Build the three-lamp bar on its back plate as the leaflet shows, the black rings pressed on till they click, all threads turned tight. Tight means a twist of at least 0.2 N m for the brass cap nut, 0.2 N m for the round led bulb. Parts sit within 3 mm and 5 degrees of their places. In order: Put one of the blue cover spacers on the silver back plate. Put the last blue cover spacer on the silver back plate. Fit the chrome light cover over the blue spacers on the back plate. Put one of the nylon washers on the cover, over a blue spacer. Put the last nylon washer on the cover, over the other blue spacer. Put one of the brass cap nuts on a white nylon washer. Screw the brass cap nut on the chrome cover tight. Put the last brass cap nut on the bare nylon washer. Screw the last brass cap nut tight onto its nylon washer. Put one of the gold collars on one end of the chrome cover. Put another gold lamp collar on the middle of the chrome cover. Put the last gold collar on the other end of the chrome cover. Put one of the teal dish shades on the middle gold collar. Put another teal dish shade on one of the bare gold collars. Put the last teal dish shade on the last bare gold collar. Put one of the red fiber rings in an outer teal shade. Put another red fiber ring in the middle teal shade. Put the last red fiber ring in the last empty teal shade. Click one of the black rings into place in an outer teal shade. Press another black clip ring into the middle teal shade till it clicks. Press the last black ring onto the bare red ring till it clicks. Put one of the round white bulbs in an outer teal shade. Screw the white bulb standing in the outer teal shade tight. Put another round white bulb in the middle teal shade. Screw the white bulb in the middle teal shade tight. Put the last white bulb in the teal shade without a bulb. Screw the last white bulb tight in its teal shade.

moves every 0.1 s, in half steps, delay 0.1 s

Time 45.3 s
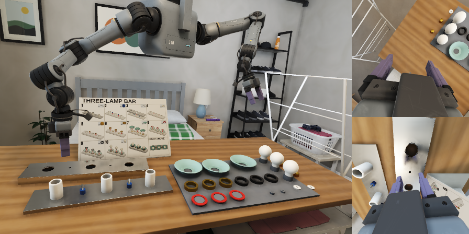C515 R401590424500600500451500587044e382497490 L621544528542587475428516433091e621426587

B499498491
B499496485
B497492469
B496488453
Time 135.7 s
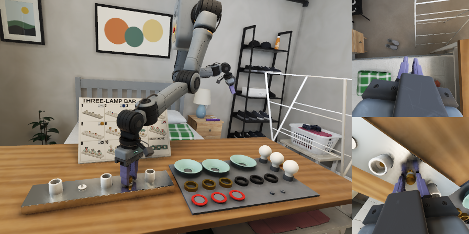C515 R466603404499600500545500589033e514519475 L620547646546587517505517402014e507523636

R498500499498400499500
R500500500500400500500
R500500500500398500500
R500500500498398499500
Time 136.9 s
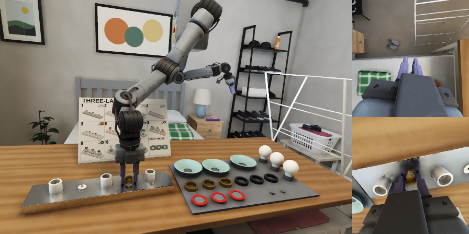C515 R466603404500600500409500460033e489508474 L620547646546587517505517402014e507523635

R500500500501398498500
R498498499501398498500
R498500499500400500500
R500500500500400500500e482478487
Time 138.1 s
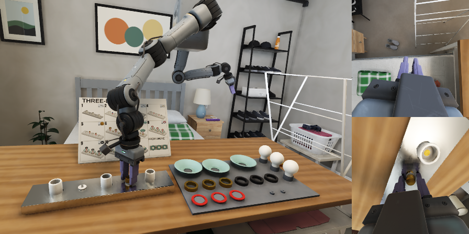C515 R466603405500600500583500444033e475492465 L620547646546587517505517402014e507523636

hold
R501500498500500500489
hold
R500500500
hold
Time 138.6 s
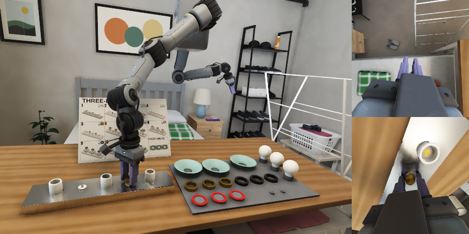C515 R466603404500600500583500444033e476492465 L620547646546587517505517402014e507523636

hold
hold
R501500498500524500496
R501500498500566500500
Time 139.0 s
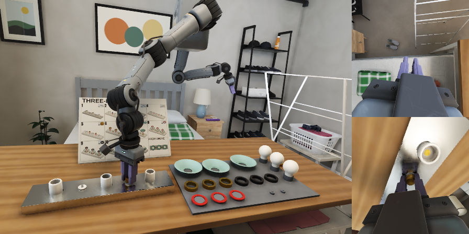C515 R466603404500600500583500444024e476492465 L620547646546587517505517402014e507523636

R501500498498594499500
R501500498498602499500e516528519
R501500498500602500500
R501500498500602500500
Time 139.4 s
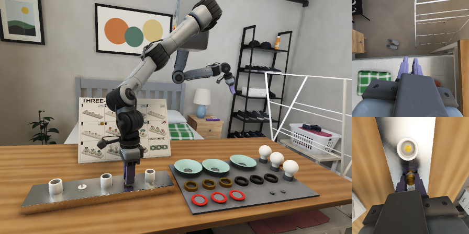C515 R466603404500600500543500410024e478496468 L620547646546587517505517402014e507523636

R501500498500604500500
R501500498498604499500e524528517
R501500498498602499500
R501500498500602500500
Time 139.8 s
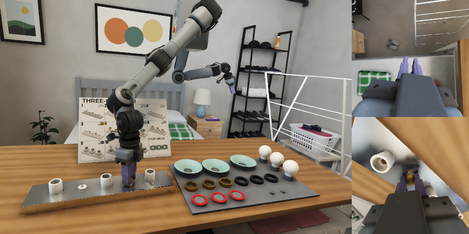C515 R466603404500600500458500409024e482502471 L620547646546587517505517402014e507522636

R501500498500602500500e531530515
R501500498500602500500
R501500498500602500500
R501500498498602499500
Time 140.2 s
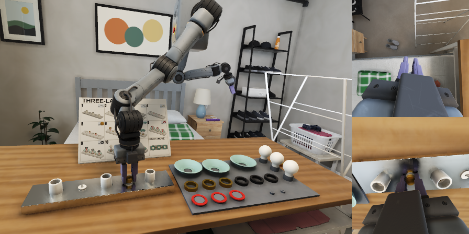C515 R466603404500600500410500457024e489508474 L620547646546587517505517402014e507523636

R501500498498602499500
R501500498500602500500
R501500498500602500500
R501500498500602500500
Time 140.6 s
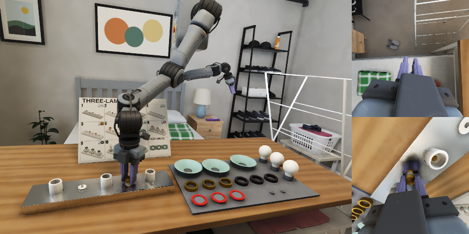C515 R466603405500600500409500542024e497513476 L620547646546587517505517402014e507522636

R500500497500602500500
R500500497500602500500
R500500497499604502500
R501500498499602502500
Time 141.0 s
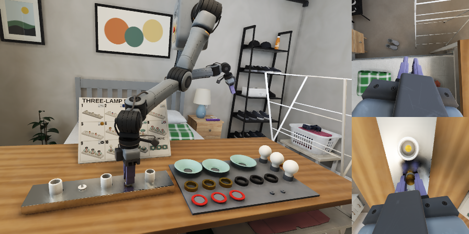C515 R466603404500600501465500594024e506517477 L620547646546587517505517402014e507522636

R501500498500602500500
R501500498498602499500
R501500498499602502500
R501500498499602502500
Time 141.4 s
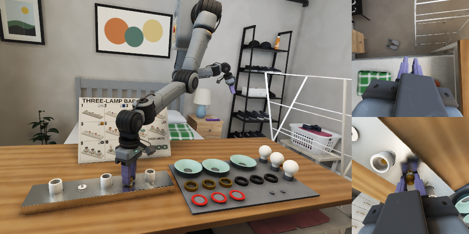C515 R466603404500600500541500591024e514519475 L620547646546587517505517402014e507522636

R501500498500580500500
R501500498500538500500
hold
hold
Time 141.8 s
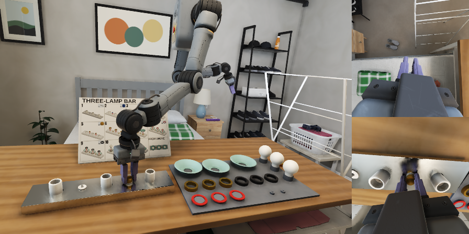C515 R466603404500600500583500556024e518519472 L620547646546587517505517402014e507523636

R501500498500500500510
R501500498500500500509
hold
hold
R498500499500492500500
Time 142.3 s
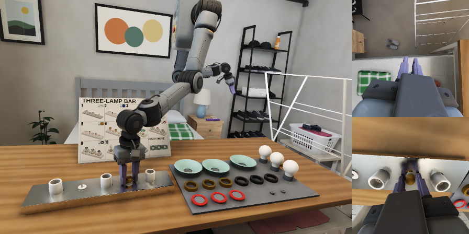C515 R466603404500600500584500555033e518519472 L620547646546587517505517402014e507523636

R497500500500456500500
R499500502500418500500
R499500502498400499500
R500500500498404499500
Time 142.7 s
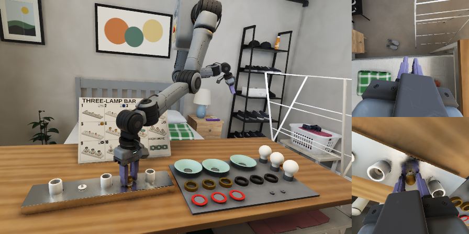C515 R466603404500600500554500584033e516519474 L620547646546587517505517402014e507523636

R500500500500442500500
R501500498500480500500
hold
hold
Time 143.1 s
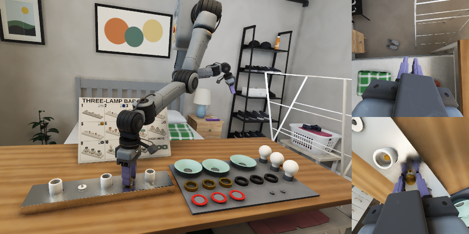C515 R466603404500600500519500598033e513519476 L620547646546587517505517402014e507523636

R500500500500502500482
hold
hold
hold
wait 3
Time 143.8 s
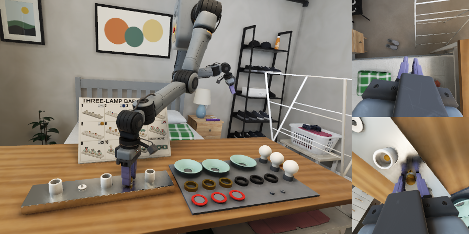C515 R466603404500600500520500598033e513519476 L620547646546587517505517402014e507523636

hold
hold
hold
R498500499500506500500
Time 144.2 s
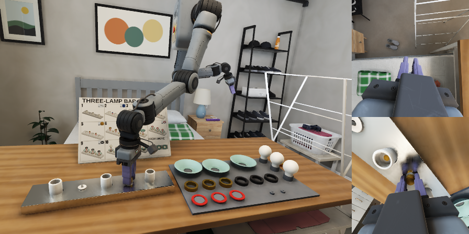C515 R466603404500600500520500598024e513519476 L620547646546587517505517402014e507523636

R498500499500542500500
R498500499500582500500e517500490
R498500499500600500500
R500500500500604500500
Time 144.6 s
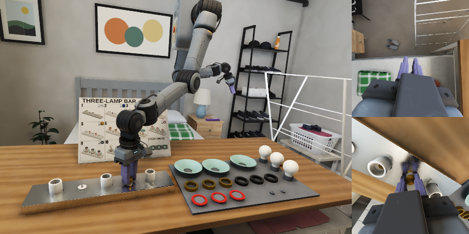C515 R466603404500600500558500582024e515519475 L620547646546587517505517402014e507523636

R500502500500604500500
R500502500500604500500
R500502500500606500500e517492473
R500500500500600500500
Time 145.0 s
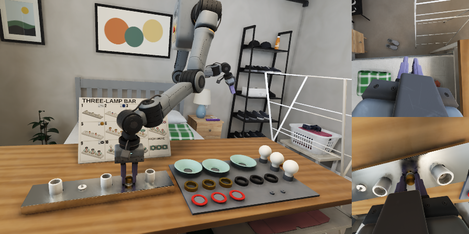C515 R466604404500600500598500518026e519518469 L620547646546587517505517402014e507523636

R502500501500562500500
hold
hold
R500500500500528500500
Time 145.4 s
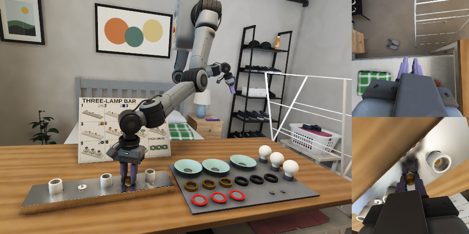C515 R466604404500600500598500480024e521517465 L620547646546587517505517402014e507523636

R500500500500554500500
R502500501500540500500
R502500501
hold
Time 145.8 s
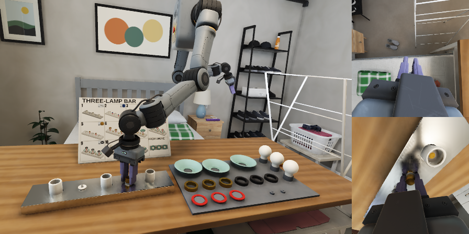C515 R466604404500600499590500457025e522515462 L620547646546587517505517402014e507523635

hold
R502500501501502498512
hold
hold
hold
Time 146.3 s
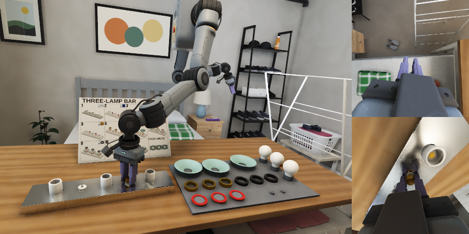C515 R466604404500600500590500456030e522515462 L620547646546587517505517402014e507523636

hold
hold
R500492500
R500478500
R510464497500494500500
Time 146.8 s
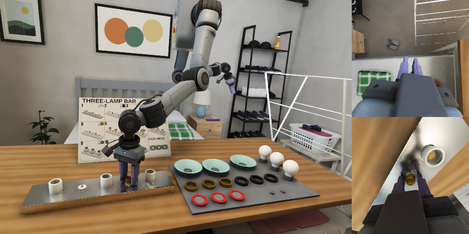C515 R466603404500600500590500456036e522515462 L620547646546587517505517402014e507523636

R529452494502480501500
R557456489502460501500
R585470487500440500500
R605484486501428498500
